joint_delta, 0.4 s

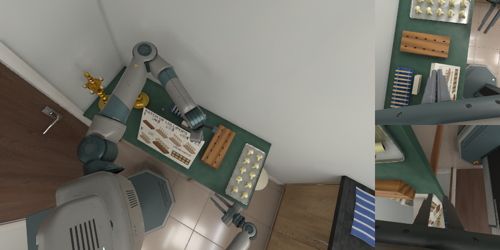R joints 29 30 -35 81 94 -89 91, 515 -121 84, -31 76 -57, -92 -38 0, 26. L joints 99 54 -99 132 82 -74 46, 513 210 335, 22 -15 -96, -55 -83 0, 2. Torso joints 860. Base. Camera 284 30 1227, 19 29 -94, 93 -35 9

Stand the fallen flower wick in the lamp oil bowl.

R501500500499500500500500 L512679513451596494137498
